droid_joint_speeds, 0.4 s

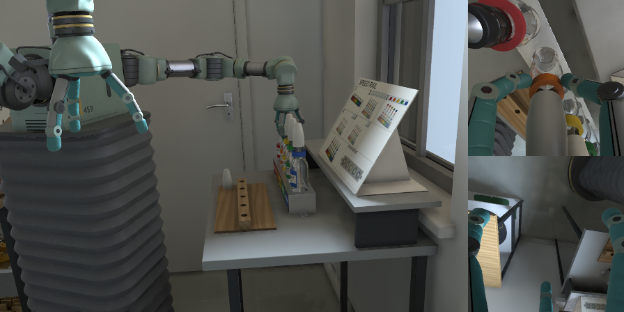R joints -14 134 15 116 -76 83 97, 378 -357 400, 0 0 -100, 0 100 0, 142, tips 0 -82 147, 71 41 147, -71 41 147. L joints 81 66 -84 71 -125 104 -4, 500 539 191, 0 0 -100, 92 39 0, 43, tips 0 30 147, 25 -14 147, -26 -15 147. Torso joints 447. Base. Camera 828 -875 516, -35 90 -27, 94 34 -7

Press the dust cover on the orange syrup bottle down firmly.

[0.00, 0.00, 0.00, 0.00, 0.00, 0.00, 0.00, 0.00, 0.000, 0.000, 0.000, 0.000, 0.000, 0.000, 0.000, 0.000, 0.000, 0.00, 0.00, 0.00, 0.00, 0.00, 0.00, 0.00, 0.83, 0.000, -0.008, -0.003, -0.013, 0.007, -0.005, 0.011, 0.006, -0.005, 0.000, 0.000, 0.000, 0.000]
